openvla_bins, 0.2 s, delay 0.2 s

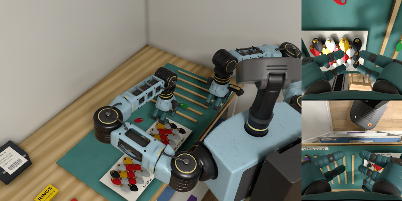R 265 21 1235, 2 72 69, -59 57 -58, 28, tips 19 -22 109, 19 22 109, -19 22 109, -19 -22 109. L 65 77 1297, 4 73 68, 60 -56 57, 27, tips 19 22 109, 19 -22 109, -19 -20 109, -19 20 109. Base. Camera 1023, -2 -72 -69

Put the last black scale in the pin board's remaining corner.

128 128 128 128 128 128 63 128 128 128 128 128 128 128 128 128 128 128 128 118 124 110 129 127 129 62 128 128 128 128 128 128 128 128 128 128 128 128 128 128 128
